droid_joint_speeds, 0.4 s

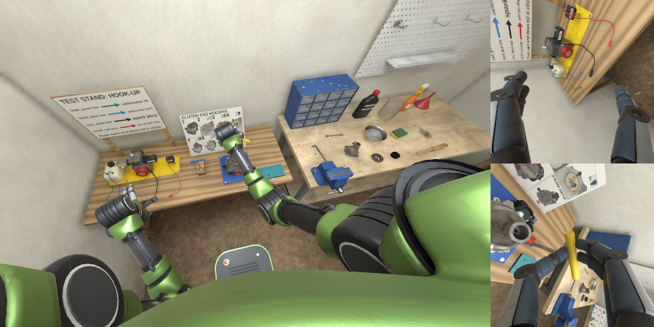R joints -21 24 85 -11 -100 52, 683 -107 1139, 67 -45 -59, 49 -33 81, 7, tips 0 -13 144, 12 11 146, -12 12 146. L joints 26 -15 134 0 -109 0, 425 385 1147, 69 33 -65, -58 -28 -76, 126, tips 0 75 145, 12 -74 147, -12 -74 147. Torso joints 842. Base. Head -12 58. Camera 101 -13 1834, 52 -11 -85, -21 -98 0

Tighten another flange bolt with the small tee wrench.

[-0.03, 0.18, -0.29, -0.02, 0.00, 0.52, 1.00, 0.000, 0.000, 0.000, 0.000, 0.000, 0.000, 0.000, 0.000, 0.000, 0.00, 0.00, 0.00, 0.00, 0.00, 0.00, 0.00, 0.000, 0.000, 0.000, 0.000, 0.000, 0.000, 0.000, 0.000, 0.000, 0.000, 0.000, 0.000, 0.000, 0.00, 0.00]
